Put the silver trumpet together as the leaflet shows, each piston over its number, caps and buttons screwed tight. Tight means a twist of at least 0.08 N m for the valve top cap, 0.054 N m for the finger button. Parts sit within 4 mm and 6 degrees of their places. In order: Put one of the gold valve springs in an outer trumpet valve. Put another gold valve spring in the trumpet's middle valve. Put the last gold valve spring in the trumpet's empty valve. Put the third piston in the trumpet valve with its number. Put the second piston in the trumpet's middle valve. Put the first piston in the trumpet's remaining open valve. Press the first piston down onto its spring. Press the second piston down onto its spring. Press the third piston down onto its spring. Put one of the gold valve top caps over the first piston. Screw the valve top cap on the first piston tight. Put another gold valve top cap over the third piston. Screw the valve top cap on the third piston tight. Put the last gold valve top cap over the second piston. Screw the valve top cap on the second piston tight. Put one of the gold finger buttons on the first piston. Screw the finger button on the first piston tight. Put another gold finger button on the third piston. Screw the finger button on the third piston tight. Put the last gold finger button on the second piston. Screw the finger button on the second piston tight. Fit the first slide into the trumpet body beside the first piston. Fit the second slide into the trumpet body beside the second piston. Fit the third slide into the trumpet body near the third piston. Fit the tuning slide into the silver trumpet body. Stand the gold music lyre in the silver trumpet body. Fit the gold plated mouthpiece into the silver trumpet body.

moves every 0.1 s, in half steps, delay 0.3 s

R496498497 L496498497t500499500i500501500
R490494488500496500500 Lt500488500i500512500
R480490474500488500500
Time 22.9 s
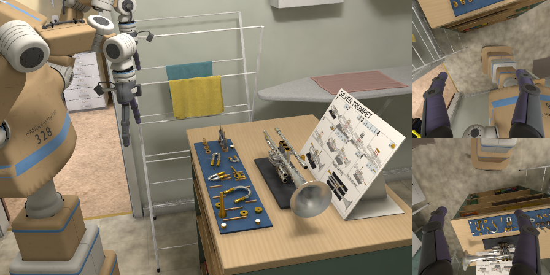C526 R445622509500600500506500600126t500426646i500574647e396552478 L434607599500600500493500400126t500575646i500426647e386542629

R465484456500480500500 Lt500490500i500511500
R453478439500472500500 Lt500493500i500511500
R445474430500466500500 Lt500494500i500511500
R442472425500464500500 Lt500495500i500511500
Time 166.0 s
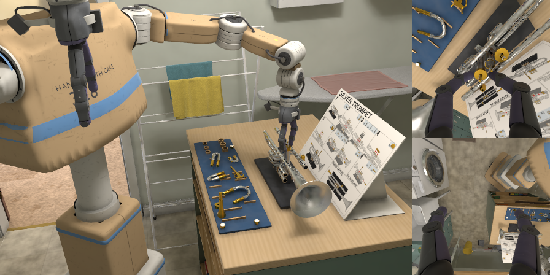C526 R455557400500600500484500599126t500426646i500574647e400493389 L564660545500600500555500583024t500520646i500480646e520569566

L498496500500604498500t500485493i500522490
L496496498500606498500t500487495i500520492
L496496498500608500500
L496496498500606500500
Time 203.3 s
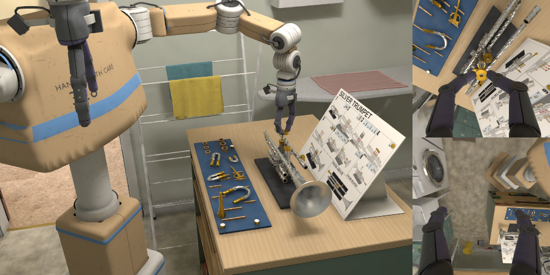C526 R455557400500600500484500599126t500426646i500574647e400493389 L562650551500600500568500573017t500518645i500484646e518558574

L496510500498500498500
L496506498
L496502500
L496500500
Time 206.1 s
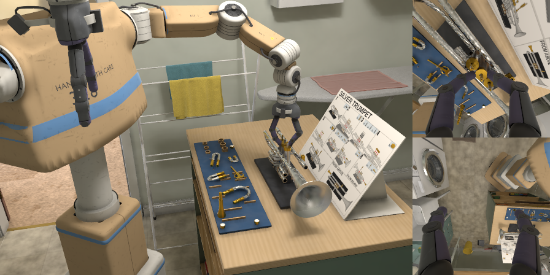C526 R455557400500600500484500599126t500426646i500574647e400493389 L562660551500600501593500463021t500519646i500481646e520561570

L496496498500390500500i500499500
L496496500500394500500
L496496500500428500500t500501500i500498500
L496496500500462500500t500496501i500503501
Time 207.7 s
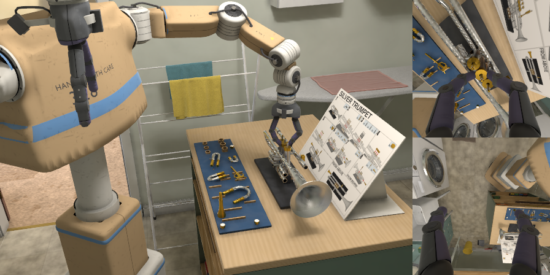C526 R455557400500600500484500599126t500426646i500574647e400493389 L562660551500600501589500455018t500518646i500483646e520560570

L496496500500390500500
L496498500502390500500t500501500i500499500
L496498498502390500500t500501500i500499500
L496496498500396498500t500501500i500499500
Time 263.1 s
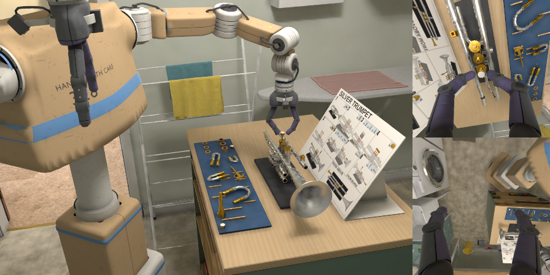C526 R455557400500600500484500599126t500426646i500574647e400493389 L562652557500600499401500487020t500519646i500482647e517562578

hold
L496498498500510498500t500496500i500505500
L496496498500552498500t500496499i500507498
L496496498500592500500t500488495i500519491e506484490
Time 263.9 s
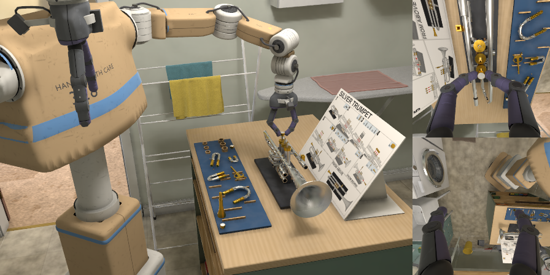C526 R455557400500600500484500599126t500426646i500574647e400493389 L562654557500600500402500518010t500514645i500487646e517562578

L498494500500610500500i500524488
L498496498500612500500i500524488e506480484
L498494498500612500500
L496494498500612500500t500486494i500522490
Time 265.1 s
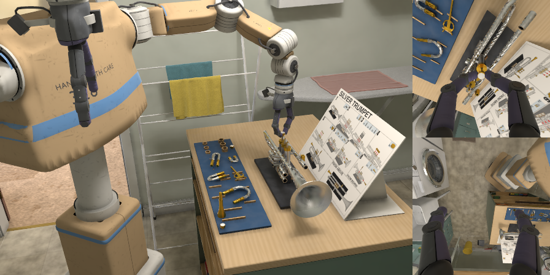C526 R455557400500600500484500599126t500426646i500574647e400493389 L561654557500600500585500553010t500514645i500487646e518556576

L496496498500612500500t500489495i500517492
L496496498500614500500i500516493e504502494
L496494498500612500500t500490496
L496494498500610500500i500515493e502502496
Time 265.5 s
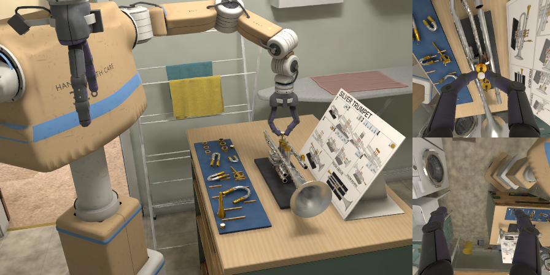C526 R455557400500600500484500599126t500426646i500574647e399493389 L562654557500600500596501473010t500514645i500487646e518556576

L496496498500612498500
L496496498498614498500e500504502
L496494498500612500500
L496496498500604500500t500489496i500517493
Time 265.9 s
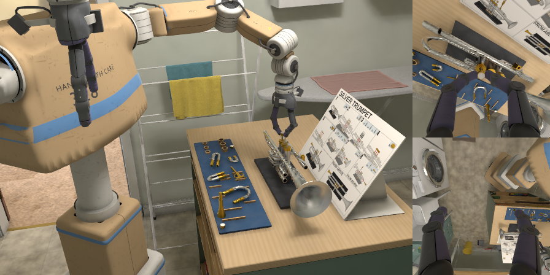C526 R455557400500600500483500599126t500426646i500574647e399494390 L562654557500600501544500410010t500514645i500487646e518556576

L496496498500564500500
L496494498500522500500
hold
Lt500491496i500515494
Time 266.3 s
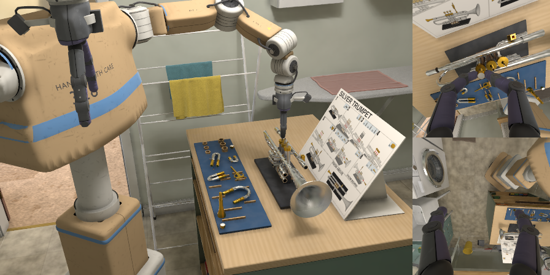C526 R455557400500600500484500599126t500426646i500574647e399493389 L562654557500600500477500403010t500514646i500487646e518555576

L496496500500500500500t500493497i500511495
L496494500500504500500t500498499i500504499
L496492498500500500500t500501500i500499500
L496490498500460500500t500503500i500497500
L496490500500414500500t500503500i500497500
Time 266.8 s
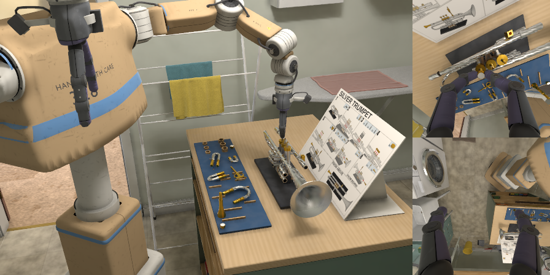C526 R455557400500600500484500599126t500426646i500574647e399493389 L562654557500600500475500403011t500514646i500486646e518555576

L496494500500392500500
L496496500500388500500
L496496500502390500500t500501500i500499500
L496496500502388500500t500501500
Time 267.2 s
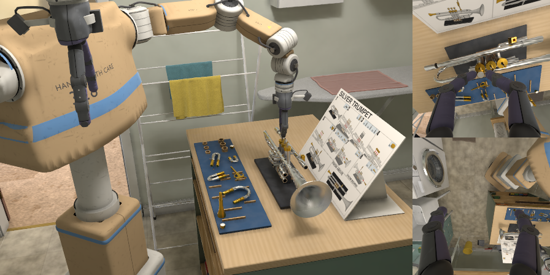C526 R455557400500600500484500599126t500426646i500574647e400493389 L562652557500600500515500401018t500517646i500483647e518556577

L496498498500388500500
L496496498500388500500
L496496500500388500500
L494496500500388500500
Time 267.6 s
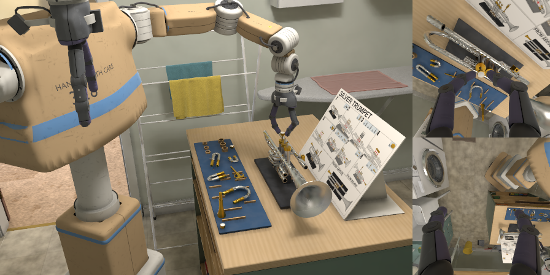C526 R455557400500600500484500599126t500426646i500574647e400493389 L562652557500600500583500445020t500518646i500482647e517560577

L496498500502386500500e500504492
L496496498502388500500
L496494498500388500500e502500494
L496496500500386500500e502496496
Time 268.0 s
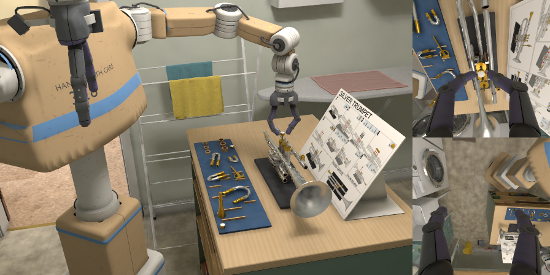C526 R455557400500600500484500599126t500426646i500574647e400493389 L561653557499600500594500535020t500519646i500482647e517562577

L498496498500388498500
L496496498500390500500e502500494
L496498500500388500500
L496496498500390500500e504502494
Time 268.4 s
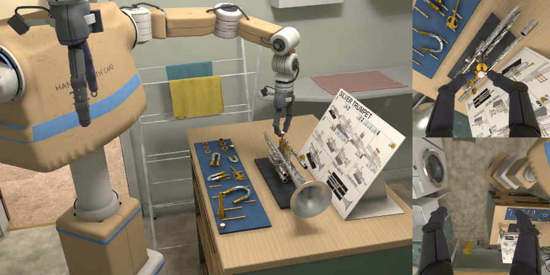C526 R455557400500600500484500599126t500426646i500574647e400493389 L562652557499600500547500588020t500519646i500482647e517562578

L496496500500388500500
L496496500500386500500e500500496
L496496500500388500500e504498494
L496496498500390500500e502496494
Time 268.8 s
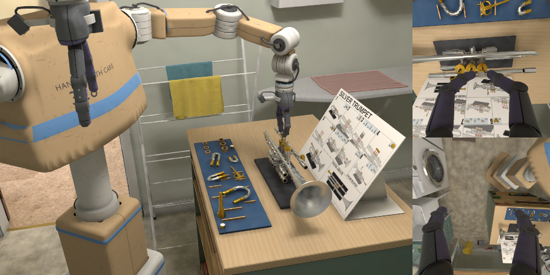C526 R455557400500600500484500599126t500426646i500574647e400493389 L562652557499600500466500594020t500519646i500482647e517562578

L496496498500388500500
L496496498500386500500e500502496
L496498500500388500500
L496498498500394500500
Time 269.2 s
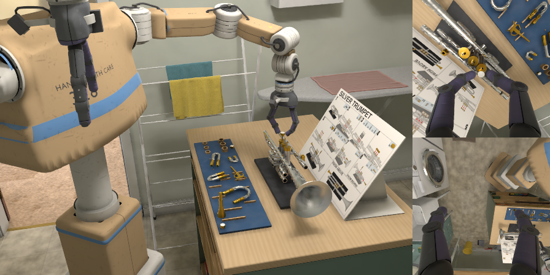C526 R455557400500600500484500599126t500426646i500574647e400493389 L562652557500600499408500538020t500519646i500482647e517562578

L496500500502424500500
L496502498502460498500t500496500i500504500
L496502498500488498500t500494498i500510496
L496498500500512500500t500497500i500504500
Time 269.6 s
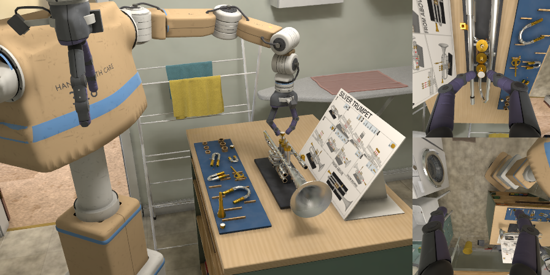C526 R455557400500600500484500599126t500426646i500574647e400493389 L562653557500600499408499462020t500519646i500482647e517564578

L496496498500552500500t500495498i500508497
L496496498500590500500t500490496i500514494
L496496500500608500500t500489495i500517492e504484492
L496496498500610500500t500490496i500515494
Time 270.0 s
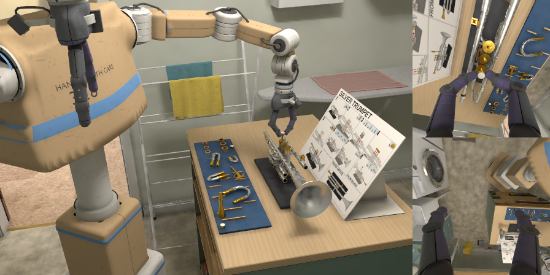C526 R455557400500600500484500599126t500426646i500574647e400493389 L562654557500600500408500460013t500516646i500486646e517564578

L496496498500612500500
L496494500500612500500
L496496500500612500500
L496496498500612500500e504484488
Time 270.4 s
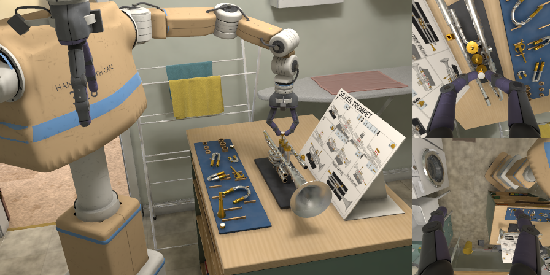C526 R455557400500600500484500599126t500426646i500574647e400493389 L562654557500600500407500537011t500514645i500487646e517561577

L496496498500612500500t500492497i500514495
L496496498500610500500i500513495
L496494500500612500500
L496496500500612500500t500493497i500511495
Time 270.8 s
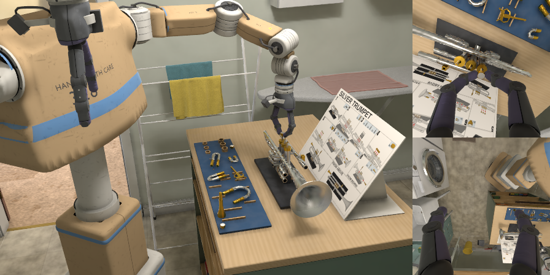C526 R455557400500600500484500599126t500426646i500574647e400493389 L561654557500600500464500593011t500514645i500487646e518558576

L496496498500612500500t500493498i500511496e504500492
L496494498500610500500t500494498i500510496
L498496500500610500500i500509496e504502494
Re506498500 L498496498500612498500t500494498i500508497e502506496
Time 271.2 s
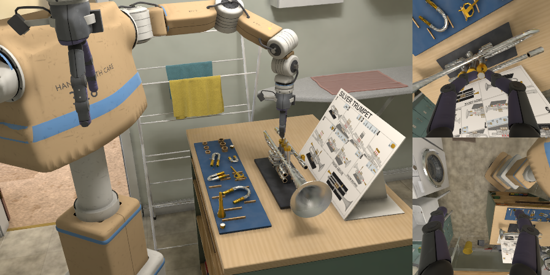C526 R455557400500600500484500599126t500426646i500574647e400493389 L561654557499600500545500590011t500514645i500487646e518556576

L496496500500610500500t500495498
L496496502500610500500e504500494
L494496502500610500500i500508497
L496498504500610498500t500497499i500507497e498504500
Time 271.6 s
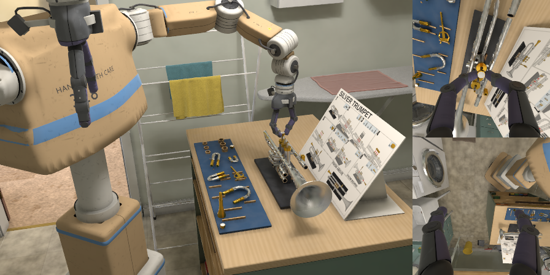C526 R455557400500600500484500599126t500426646i500574647e400493389 L562653556500600500596500528011t500514645i500487646e518556575

L498498502500610498500
L498496504500610500500e504506496
L500496502500610500500t500496498i500508497
L500498502500602498500e502502498
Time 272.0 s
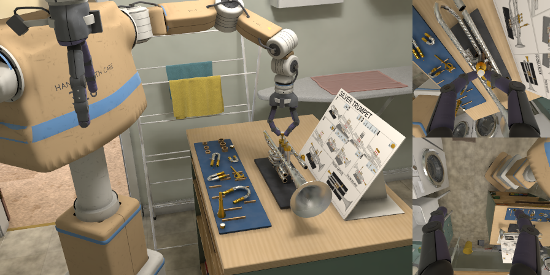C526 R454557399500600500484500599126t500426646i500574647e400493389 L561654556500600500586500448010t500513645i500487646e518556576

L500496500500566498500i500509497
Lt500495499i500511496
Lt500494498i500513495
hold
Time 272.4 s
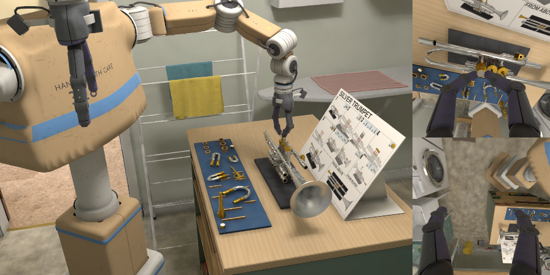C526 R454557400500600500484500599126t500426646i500574647e400493388 L561654557500600500526500404010t500513645i500487646e518556576

L502496498500500500500t500495498i500509496
L502496498500504500500t500499499i500503499
L502496498500508498500t500501500i500499500
Lt500503500i500497500
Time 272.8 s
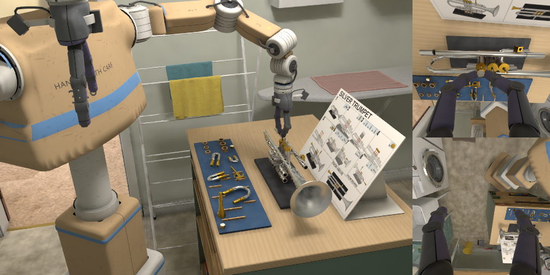C526 R454557400500600500484500599126t500426646i500574647e400493388 L561654557500600500522500402010t500513645i500487646e518556576

L498496498500492498500t500503500
L496496498500454500500
L496496500500416500500
L496496500500396500500
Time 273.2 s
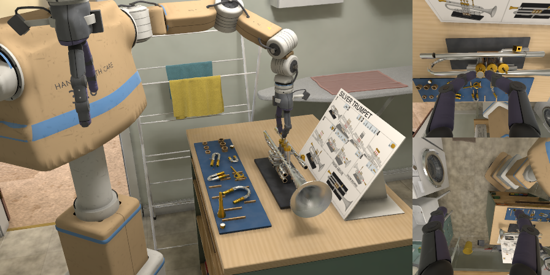C526 R455557400500600500484500599126t500426646i500574647e400493388 L562654557500600500524500403017t500516645i500483646e518556576

L496496498500398500500
L496496498500434500500t500501500
Lt500502501i500499500
hold
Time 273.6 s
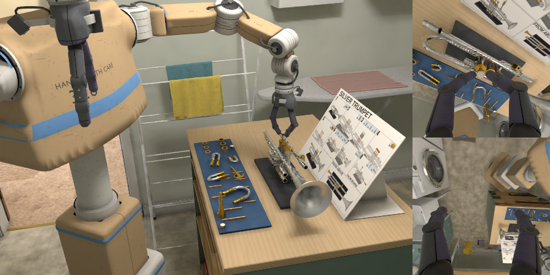C526 R455557400500600500484500599126t500426646i500574647e400493388 L562653557500600500577500437017t500517645i500483646e517559577

Lt500497501i500504501
Li500504500
Lt500496500i500504500
Lt500494498i500509497
Lt500489495i500516493
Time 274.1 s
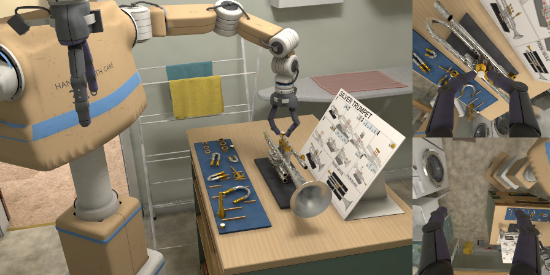C526 R455557400500600500484500599126t500426646i500574647e400493388 L562653557500600500583500445015t500516646i500485647e517559577

Lt500491496i500514494
L496496498500506498500t500491497
L496496500500542498500t500491497i500514495
L496496500500580500500
L496496498500590500500
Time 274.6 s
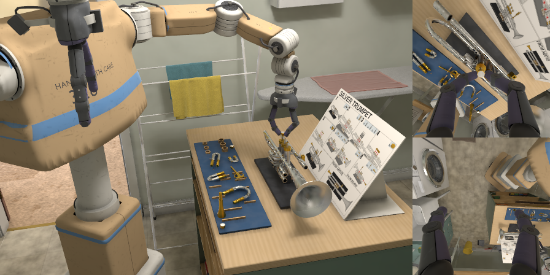C526 R455557400500600500484500599126t500426646i500574647e400493388 L562654557500600500582500443010t500513645i500487646e517559577

L498496498500586500500
L500496500500560500500
L502496500500536498500t500493497i500512495
L502496500500518498500t500495498i500510496
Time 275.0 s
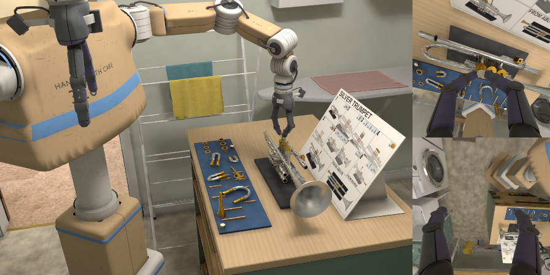C526 R454557400500600500484500599126t500426646i500574647e400493388 L561654557500600500530500405009t500512645i500487646e517557576

L504496500500508498500t500497498i500507497
Lt500499499i500502499
Lt500501500i500499500
Lt500503500i500497500
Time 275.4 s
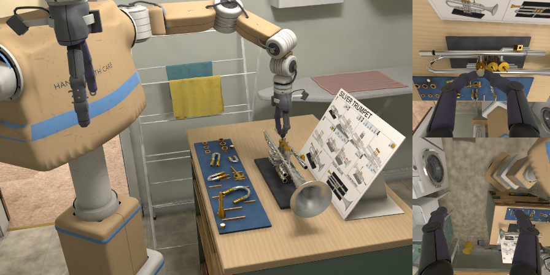C526 R454557400500600500484500599126t500426646i500574647e400493389 L561654557500600501518501402009t500512645i500487646e518557576

Lt500503500i500497500
hold
L494496498500500500500i500501500
Lt500494498i500511496
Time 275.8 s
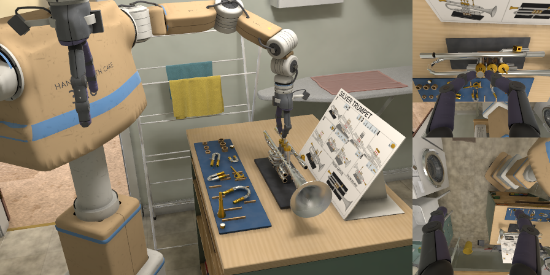C526 R455557400500600500484500599126t500426646i500574647e400493388 L562654557500600500518500402017t500516645i500482647e518557576

Lt500485494i500524490
Lt500498500i500507498
Lt500492497i500517493
Lt500484492i500527486
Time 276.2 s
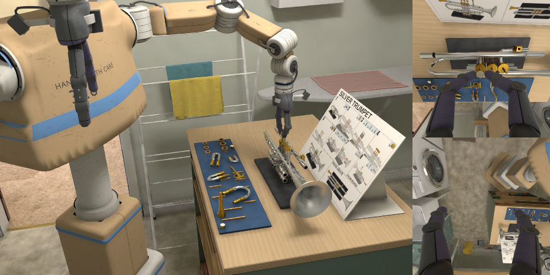C526 R455557400500600500484500599126t500426646i500574647e400493388 L561654557500600501518500402011t500513644i500486646e518557576

L498496498i500526487
L498496498500494500500t500485493i500525488
L498496498500488500500t500487494i500524488
L498496498500486500500i500523489
L498498498500486498500t500487495
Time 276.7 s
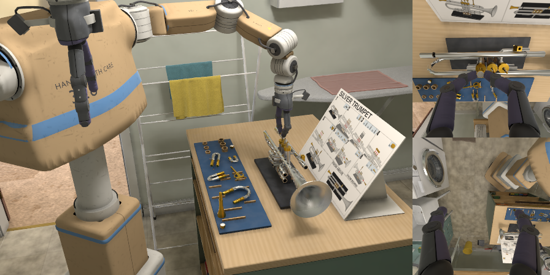C526 R455557400500600500484500599126t500426646i500574647e400493388 L561654557500600501520501402009t500512644i500486646e518557576

hold
Lt500488495i500522490
hold
Lt500489495i500520491
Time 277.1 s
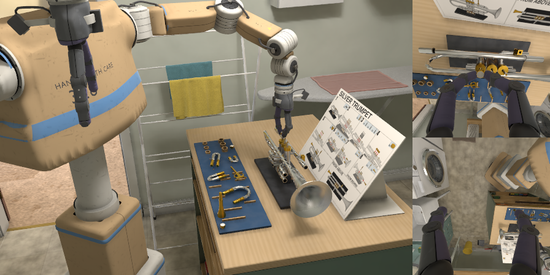C526 R454557400500600500484500599126t500426646i500574647e400493388 L561654557501600500528500404009t500512645i500486646e518557576

Lt500492497i500515494
L498496500t500497499i500505498
L498494500500492500500t500501500i500499500
L496492500500454500500t500503500i500498500
L496492500500414500500
L496494500500396500500
L496496500500390500500
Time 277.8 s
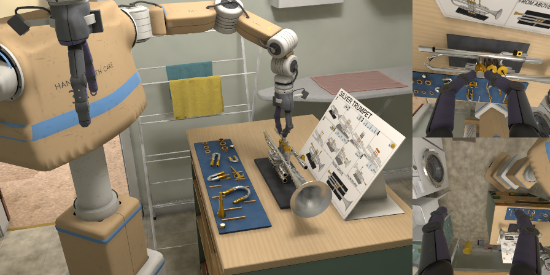C526 R455557400500600500484500599126t500426646i500574647e400493388 L562653557500600500549500413015t500515645i500483646e517558577

L496496500500390500500t500501500
L494496500500392500500
L494496498500390500500
L496496500500392500500
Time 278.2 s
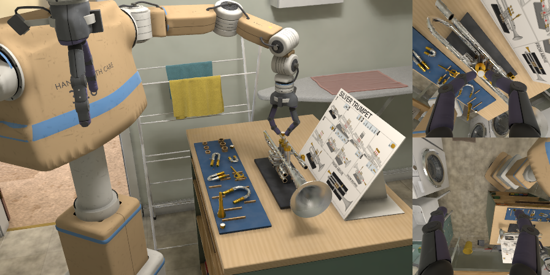C526 R455557400500600500484500599126t500426646i500574647e400493388 L562653557500600500594500465016t500516645i500483646e517561577

L496498500500392500500e502500494
L496498500500392500500
L496494498500392500500e506498492
L494496498500392500500t500498499
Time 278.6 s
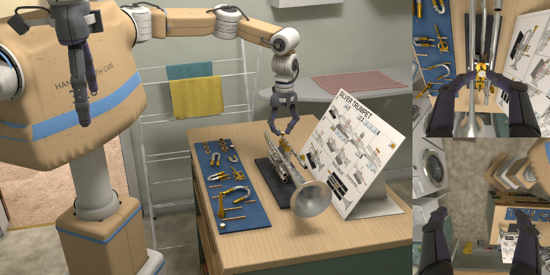C526 R455557400500600500483500599126t500426646i500574647e400493389 L562653557500600500585500553017t500517645i500483646e517562578

L496496498500392500500e504500492
L496496498500394500500
L496496498500390500500e504500492
L496496498500392500500
